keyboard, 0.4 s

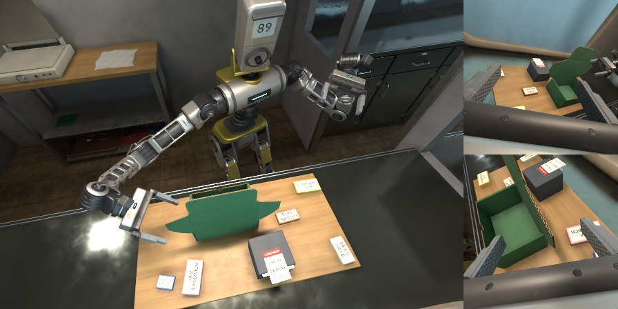R -212 621 256, 83 55 -11, -12 -2 -99, 110. L 342 470 581, -36 20 -91, -93 -21 32, 110. Base. Camera 1731, -3 78 63, 100 4 0

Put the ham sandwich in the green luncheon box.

R> a15 f70 s39 q3 j4
